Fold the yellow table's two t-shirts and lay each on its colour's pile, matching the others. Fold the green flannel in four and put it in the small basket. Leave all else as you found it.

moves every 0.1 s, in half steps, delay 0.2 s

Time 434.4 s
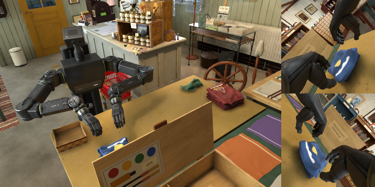C531 R424686470516594469574468441035t513515604i518563606m503564605r489564602l476565592e324662498 L451686484516594469496532595036t512485604i517437605m503436605r490436602l477435592e493657578

R506466492512500506500e512484496 L508468492512500506500e494472490
R506468492512500506500e520480497 L508468492512500506500
R508468490510500506500e524478497 L506468490510500506500
R506474492510500504500e522476497 L506472492510500506500
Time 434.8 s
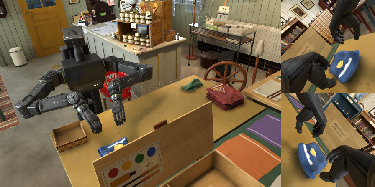C531 R424681469512596476575475439035t513515604i518563606m503564605r489564602l476565592e327657497 L452681483513596476495525597036t512485604i517437605m503436605r490436602l477435592e492652576

R504482494e514486498 L504480494
R502490498e508492498
Re506498500
hold
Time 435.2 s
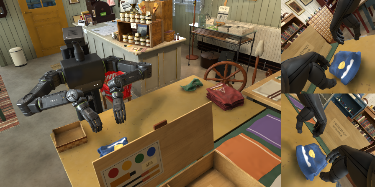C531 R426676467509598482576482438035t513515604i518563606m503564605r489564602l476565592e330653497 L453676481509598482494518598036t512485604i517437605m503436605r490436602l477435592e491648574

hold
Lt501500500
Lt513493501i501491501m500496501
Lt534478495i502470496m500480503r499490501l499496500
Lt542461482i504456486m500459498r498471498l496486497
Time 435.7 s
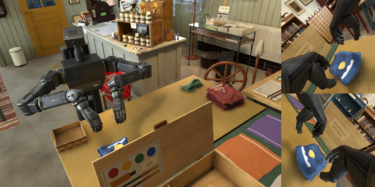C531 R426676467509598482576482438035t513515604i518563606m503564605r489564602l476565592e330653497 L453676481509598482494518598036t512485604i517437605m503436605r490436602l477435592e491648574

Lt530449468i504459480m501448484r497456489l493476492
Lt501448462m501462482r497457480l492471484
Lt488464473m501478484r498477487l494478484
Lt490484488i501494493m500490491r499490492
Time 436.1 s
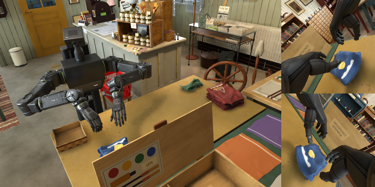C531 R426676467509598482576481438035t513515604i518563606m503564605r489564602l476565592e330653497 L453676481509598482494518598042t559448588i521393593m503395603r488407600l473421589e491648574

Lt494495497r499495495l499494494
R498498502 L500500500i500497497r499495495
R494498498500498500500 L502504492498498500500m500499499r500497497
R488496496500496500500 L505508482494496500500
